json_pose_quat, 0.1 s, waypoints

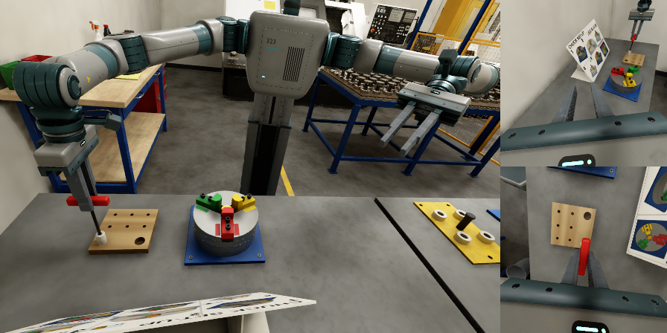R 778 -404 159, 0 0 -100, 98 21 0, 17. L 658 246 353, 61 -57 -54, -68 -73 -1, 32. Base. Camera 1147 -49 567, -83 -2 -56, -10 99 12
{"right": {"position": [0.778, -0.404, 0.159], "rotation": [0.001, 0.627, 0.779, 0.001], "gripper": 0.017}, "left": {"position": [0.658, 0.246, 0.353], "rotation": [0.174, 0.816, -0.325, 0.446], "gripper": 0.032}, "base": [0.000, 0.000, 0.000]}

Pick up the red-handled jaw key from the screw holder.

{"right": {"position": [0.759, -0.372, 0.212], "rotation": [0.000, 0.508, 0.861, 0.002], "gripper": 0.000}}
